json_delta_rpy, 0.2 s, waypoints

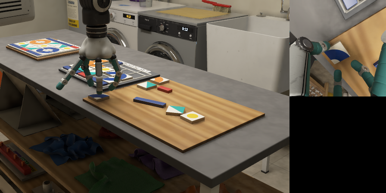R 405 -85 51, 1 0 -100, -22 -97 0, 59, tips 0 -37 147, 112 -37 129, 22 30 147, -22 30 147, -113 -37 129. Base. Camera -452 -782 436, 79 49 -36, 53 -85 1

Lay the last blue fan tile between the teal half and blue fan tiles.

{"arm": {"position": {"x": -2.3, "y": -3.8, "z": -6.0}, "rotation": {"roll": 0.1, "pitch": 0.1, "yaw": -0.5}, "grip": 0.38, "thumb": {"thumb_x": 0.0, "thumb_y": -0.6, "thumb_z": 0.3}, "index": {"index_x": -0.3, "index_y": -0.2, "index_z": 0.4}, "middle": {"middle_x": 0.0, "middle_y": -0.2, "middle_z": 0.1}, "ring": {"ring_x": -0.2, "ring_y": 0.1, "ring_z": 0.0}, "little": {"little_x": 0.4, "little_y": 0.4, "little_z": 0.4}}, "base": {"forward": -0.8, "left": 0.7, "turn_left": 0.0}}
